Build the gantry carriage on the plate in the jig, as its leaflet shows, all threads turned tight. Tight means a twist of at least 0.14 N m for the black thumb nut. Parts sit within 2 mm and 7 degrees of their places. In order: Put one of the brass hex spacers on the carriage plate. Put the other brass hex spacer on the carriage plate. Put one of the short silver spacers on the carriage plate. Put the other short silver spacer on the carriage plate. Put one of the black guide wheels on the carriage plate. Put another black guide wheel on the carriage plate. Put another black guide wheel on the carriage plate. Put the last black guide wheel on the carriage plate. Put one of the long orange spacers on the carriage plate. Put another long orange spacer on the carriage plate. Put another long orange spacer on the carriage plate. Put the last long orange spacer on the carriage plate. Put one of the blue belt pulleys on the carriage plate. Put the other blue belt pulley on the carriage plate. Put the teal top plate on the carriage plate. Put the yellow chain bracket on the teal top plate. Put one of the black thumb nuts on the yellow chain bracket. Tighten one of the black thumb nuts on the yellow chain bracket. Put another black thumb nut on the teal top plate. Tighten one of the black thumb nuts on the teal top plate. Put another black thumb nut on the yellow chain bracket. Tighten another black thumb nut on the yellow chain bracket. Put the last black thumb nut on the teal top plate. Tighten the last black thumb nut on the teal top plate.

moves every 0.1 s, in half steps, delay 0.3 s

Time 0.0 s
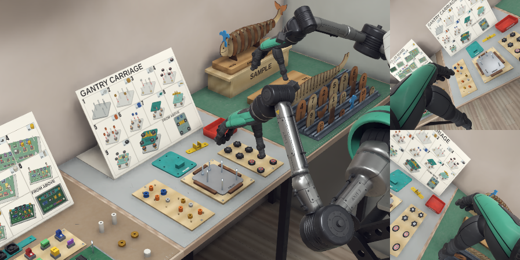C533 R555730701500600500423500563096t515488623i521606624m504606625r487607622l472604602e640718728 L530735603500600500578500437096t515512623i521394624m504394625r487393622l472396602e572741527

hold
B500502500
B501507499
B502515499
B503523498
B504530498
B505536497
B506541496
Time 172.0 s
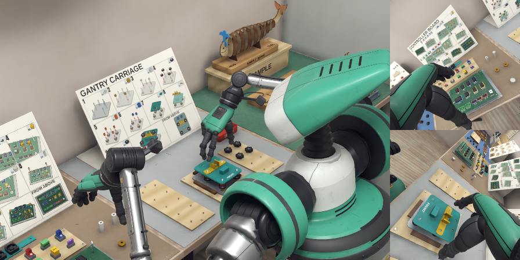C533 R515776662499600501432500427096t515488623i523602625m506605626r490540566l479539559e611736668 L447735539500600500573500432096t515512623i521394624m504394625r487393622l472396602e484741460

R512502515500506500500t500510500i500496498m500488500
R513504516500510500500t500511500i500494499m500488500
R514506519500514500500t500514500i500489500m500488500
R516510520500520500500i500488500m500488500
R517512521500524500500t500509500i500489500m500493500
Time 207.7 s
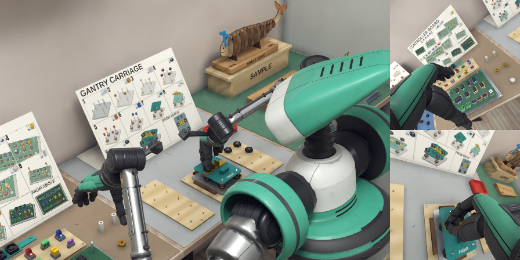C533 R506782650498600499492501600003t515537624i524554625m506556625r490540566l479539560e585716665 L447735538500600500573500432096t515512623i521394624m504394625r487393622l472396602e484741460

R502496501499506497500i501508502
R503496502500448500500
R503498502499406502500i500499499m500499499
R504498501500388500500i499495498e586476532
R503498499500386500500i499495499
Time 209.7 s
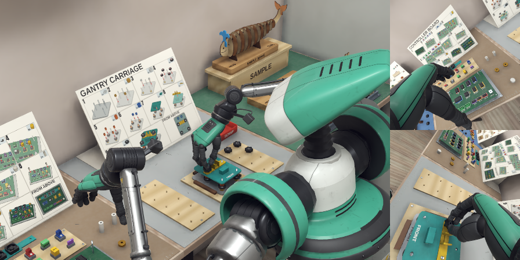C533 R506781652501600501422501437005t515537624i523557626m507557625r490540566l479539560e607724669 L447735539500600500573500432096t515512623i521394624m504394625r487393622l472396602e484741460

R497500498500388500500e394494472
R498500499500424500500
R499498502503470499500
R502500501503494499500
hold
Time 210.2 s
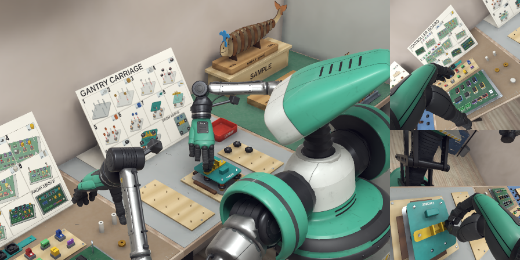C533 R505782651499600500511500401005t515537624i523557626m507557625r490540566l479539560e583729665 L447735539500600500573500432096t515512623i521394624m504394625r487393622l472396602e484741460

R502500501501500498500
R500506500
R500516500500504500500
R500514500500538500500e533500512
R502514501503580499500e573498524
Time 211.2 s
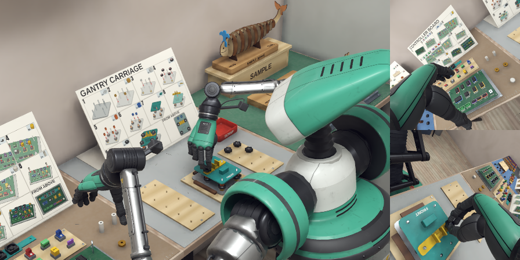C533 R506782651500600501459502409004t515537624i523555625m506556625r490540566l479539560e592727667 L447735538500600500573500432096t515512623i521394624m504394625r487393622l472396602e484741460

R501514503500588500500i501504501e544478498
R503514502500582500500e525480497
R503514502501580498500e514490500
R503514502501580498500m501502501
R502514501500582500500i500504501
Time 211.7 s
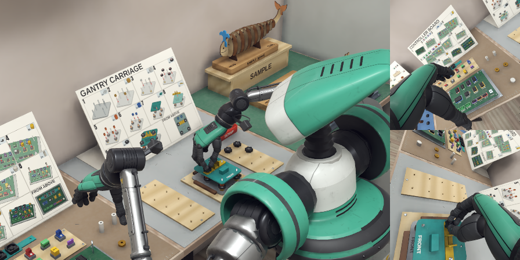C533 R506782651500600500403500475003t515537624i524555625m506555625r490540566l479539560e610722669 L447735538500600500573500432096t515512623i521394624m504394625r487393622l472396602e484741460

R502514501498592499500
R502514501498602499500i500505502
R500514500499608497500m500503501e414500497
R500514500499610497500e399498489
R500514500499612497500e395506482
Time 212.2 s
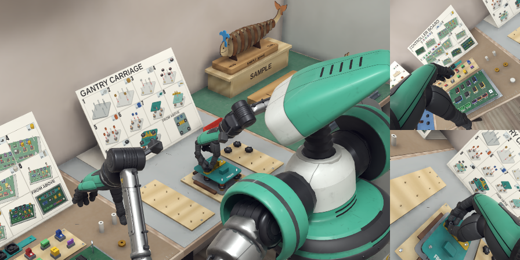C533 R506782650499600499414500552004t515537624i524556625m507555625r490540566l479539560e608720669 L447735538500600500573500432096t515512623i521394624m504394625r487393622l472396602e484741460

R500514500499614497500e395516475
R502514501499612497500i501506502e402500467
R503514499499606497500e411474461
R504506498499570497500e443466470
R505498496499524497500t500497500i501509501m499501501e478472486
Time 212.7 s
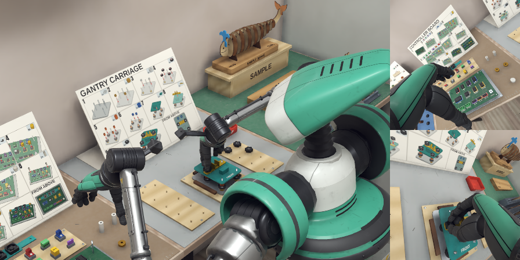C533 R505782650498600499500501600005t515537624i523555625m507559625r490540566l479539560e583721665 L447735538500600500573500432096t515512623i521394624m504394625r487393622l472396602e484741460

R506494499498466499500t500490500i500507499m499508501e521452501
R504496501498418499500t500488500i500507499m499512501
R504496501500396500500t500492500m500510500
R504502501500392500500m500504500
R503502502500390500500m500503500
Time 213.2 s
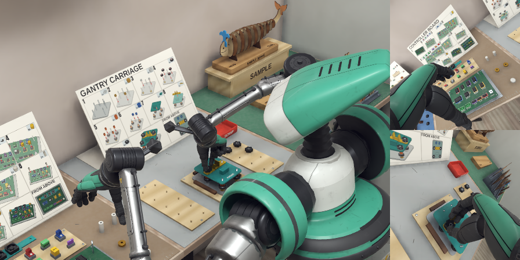C533 R506781650499600499521501598018t515531624i524565626m506563626r490540566l479539560e573712660 L447735539500600500573500432096t515512623i521394624m504394625r487393622l472396602e484741460

R501500503499390502500e607506522
R502498501499392502500m500499500
R502498501499392502500
R501498503500402500500e560506503
R501500503499416502500
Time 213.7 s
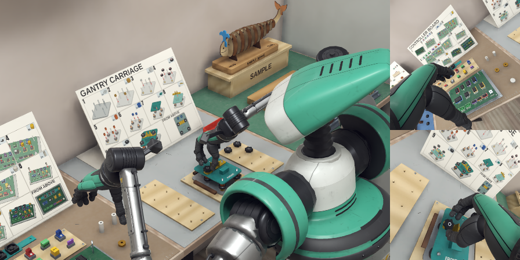C533 R506782650500600500428501569028t515526624i524568626m506570625r490540566l479539560e597710667 L447735539500600500573500432096t515512623i521394624m504394625r487393622l472396602e484741460

R499500504497430501500
R498498503499458502500
R499496502499484502500
hold
hold
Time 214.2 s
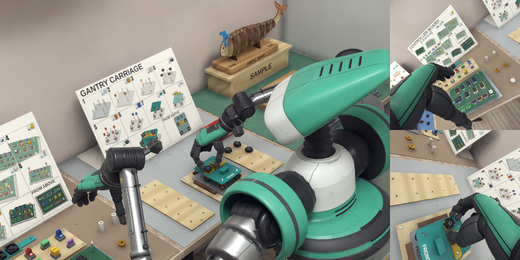C533 R507782651501600500400501498028t515526624i524568626m506568626r490540566l479539560e611712668 L447735539500600500573500432096t515512623i521394624m504394625r487393622l472396602e484741460

R500510500
R498516499
R498518499
R498516499502502501500t500503500i500496500m500497500
R500510500t500505500i500494500m500495500
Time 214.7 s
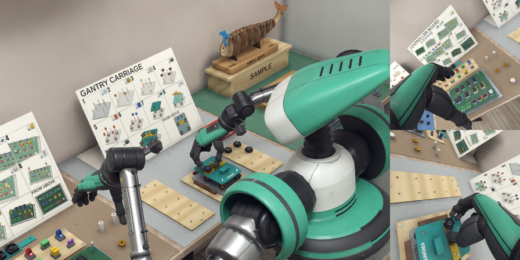C533 R506783651500600500400500495028t515526624i524568626m506568626r490540566l479539560e611713668 L447735538500600500573500432096t515512623i521394624m504394625r487393622l472396602e484741460

Rt500505500i500494500m500495500
Rt500499500i499499500m500494500
Rt500502499i499496499m500499499
Rt501513496i498491497m500495497r500500499l500500499
Rt502525492i498486496m500490495r500500497l500500497
Rt503527490i498484495m500488495
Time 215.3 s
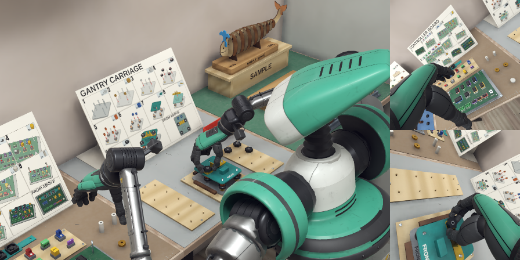C533 R506785651500600501400500495022t515528625i524565626m506563626r490540566l479539560e610714668 L447735538500600500573500432096t515512623i521394624m504394625r487393622l472396602e484741460

R500500500500502500500t503522492i498486495m500490496r500500497l501500497
R501500498500522500500t503520493m500491496r500500497l501501498
R501502498500544500500l501501498e489488498
R501502498500552500500t504522492m499491496r500500497l500500498
R500500500500554500500t507525491i497486496m499489496l500500498
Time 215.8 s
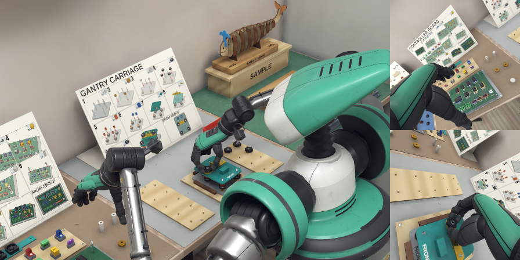C533 R506785651500600500400500498017t514531624i525564626m506562625r490540562l479540556e610714668 L447735539500600500573500432096t515512623i521394624m504394625r487393622l472396602e484741460

R500500500500554500500t508528489i497485495m499486494r500501497l500500498
R499500502500556500500t510529488m499485493l500501498
R500502500500556500500t512529488i497485494
R502502501500556500500r499501499l500501499e459490497
R502500501500554500500
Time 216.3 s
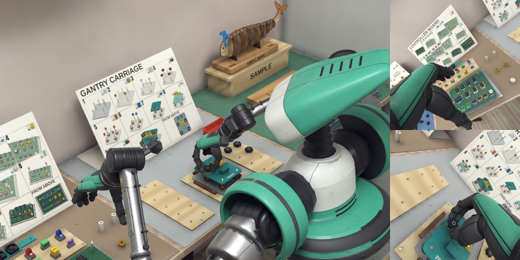C533 R506785650500600500410500545017t509531623i525562625m507564625r490540558l479540553e606713668 L447735538500600500573500432096t515512623i521394624m504394625r487393622l472396602e484741460

R502500501501556498500t515528489i496486495r500501499l500501499
R502500501500556500500
R502500501500552500500t513520493i497490496m500489495r500501499
R499500497500532500500t505507499i499495499m500498500r499500500
Rt500499500i501499499m500503501l500499501
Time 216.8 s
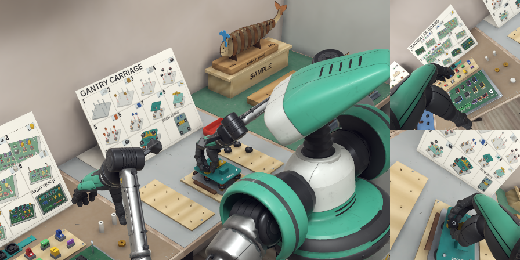C533 R506786651500600500444499583015t507532623i525562625m506562624r490542557l478542551e595712667 L447735538500600500573500432096t515512623i521394624m504394625r487393622l472396602e484741460

Rt501498500i500500499m500504501r500499501
Rt502497500i500501499m500504500
Rt502497500i500502500m500504500
Rt501496500i500503500m500505500
Rt501497500i500503500
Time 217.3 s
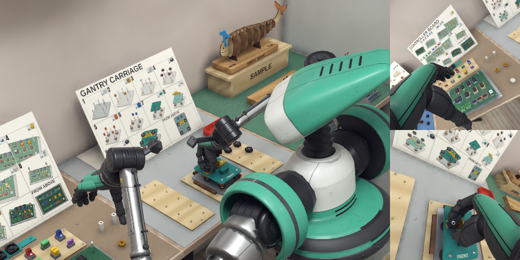C533 R506786650499600500461499592018t506531623i526563625m506564625r490541557l478541552e589713666 L447735539500600500573500432096t515512623i521394624m504394625r487393622l472396602e484741460

Rm500504501
Rt503499501i499502501m500501501r500500502l501500502
Rt505499501i498501500m500499500l501498503
Rt505499501m500498500r500500504l501498503
Rt504500501r500499503l500500502
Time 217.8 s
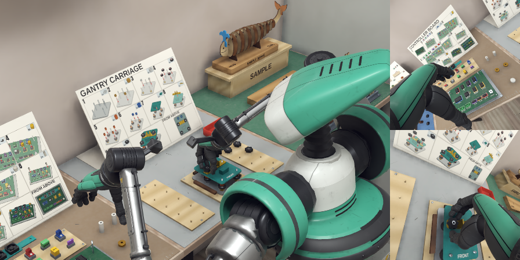C533 R506786650499600500461500592027t508526623i526567625m506570625r490541557l478541552e589713666 L447735539500600500573500432096t515512623i521394624m504394625r487393622l472396602e484741460

R500498500498494499500t503500501i499500500l500500502
R500498500498456499500r500500502e541492507
R500498500500414500500r500500502l500500502
R503498499500394500500r500500502e591504511
R504498501500394500500r500500502l500500502
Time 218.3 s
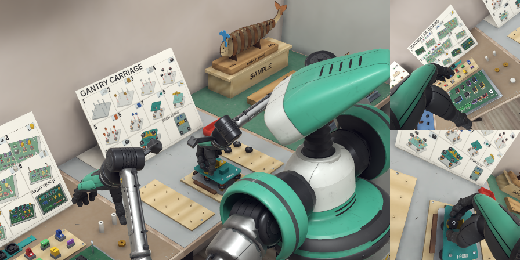C533 R506786650500600499455500589028t514525624i524568625m506568625r490540562l478540556e589713666 L447735538500600500573500432096t515512623i521394624m504394625r487393622l472396602e484741460

R502498501499406502500r500500502e555490500
R499498502499418502500r500500502l501500501
R499498502499430502500t500503500i500498500m500497500l501499501
R499498502499458502500t500506500i500493500m500495500
Ri500496500m500495500
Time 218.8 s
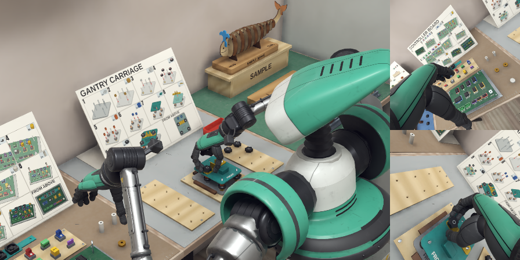C533 R506786650501600500402501521028t515525625i524568625m506568625r490540565l478540559e607712668 L447735539500600500573500432096t515512623i521394624m504394625r487393622l472396602e484741460

Rt500502500i500498500m500495500
Rt501506498i499497499m500498499
Rt502518494i499491497m500493496r500500498l500501498
Rt502523492i498488496m500490495r500500497l501500497
Rr500500497l501500497
R500498500500504500500r500500497l501500497
R501500498500524500500r500500497
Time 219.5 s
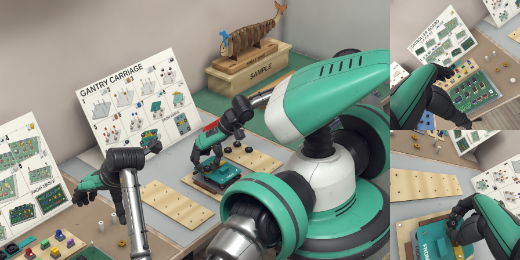C533 R506785651500600500400500495019t515530624i524564625m506564625r490540566l479539559e609712668 L447735539500600500573500432096t515512623i521394624m504394625r487393622l472396602e484741460

R501502498500546500500r500500497l500500498e491488499
R500500500500558500500r500500497l500500498
R500500500502562501500t506524491i498488496m499488495l500500498
R501502503502562501500t509526490i498487496m499485494r500501498l500501498
R501500503500562500500t512529488i498486495m499483493r500501498
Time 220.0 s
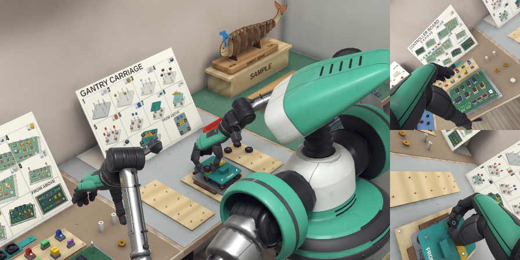C533 R506786650500600500401500513018t512531624i524563625m506564625r490540561l479539555e609711667 L447735539500600500573500432096t515512623i521394624m504394625r487393622l472396602e484741460

R500500500498562499500i497485495m499486494l500501499e454490497
R499500497500558500500t511521493i497489497m499489496
R499500497500536500500t505507499i498497499m500496499
Rt502498501i500500499m501503501r500500501l500499501
R499500497t502497501i500501500m500504501
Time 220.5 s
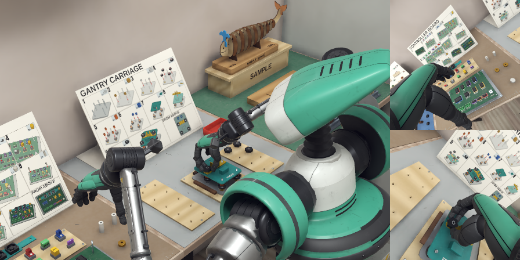C533 R506786651499600500423500564015t507533623i525562625m506563625r491541557l479540552e600711667 L447735539500600500573500432096t515512623i521394624m504394625r487393622l472396602e484741460

Rt502497500i500501500m500504500
Rt502497500i500502500m500504500
Rt501497500i500502500m500503500
hold
Rt503498500r500500502l501500502
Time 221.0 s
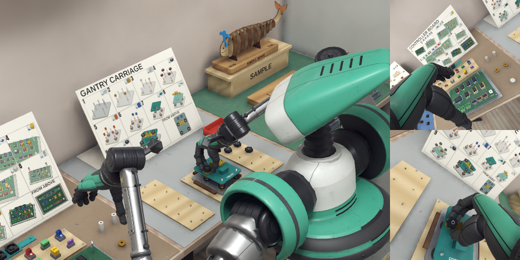C533 R506786651499600500434500575020t507530623i525566625m506564625r491540558l478540553e596710667 L447735539500600500573500432096t515512623i521394624m504394625r487393622l472396602e484741460

Rt505498501i499501500m500501500r500500504l501500504
Rt505498501r500499504l501499503
Rl500499503
Rt502500500r499500502
R500496500r500500502l500500502
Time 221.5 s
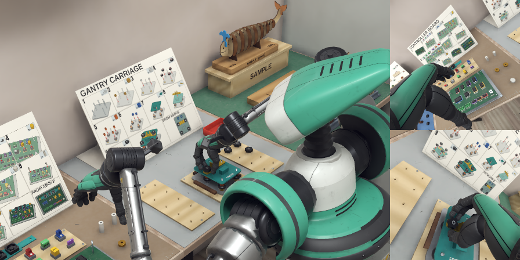C533 R506786650499600500434500575026t512526624i524568625m506567625r491540561l479539556e596710667 L447735539500600500573500432096t515512623i521394624m504394625r487393622l472396602e484741460

R500482500t501500500r500500502
R502470504t501497500i500502500m500503500r500500502l500500501
R511470527l500501501
R522478550500496500500i500502500
R530492572500490500500e564502501
